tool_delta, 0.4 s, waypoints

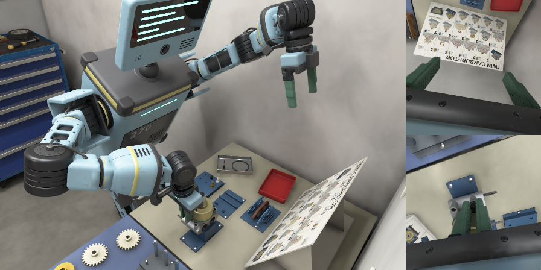R -28 727 608, 7 100 7, -69 0 72, 10. L 282 360 719, 24 95 -22, 67 0 74, 110. Base. Camera 833, 2 57 82, 100 -3 0

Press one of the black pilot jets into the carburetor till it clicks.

R500500498500500500515 L500500501 B500500500
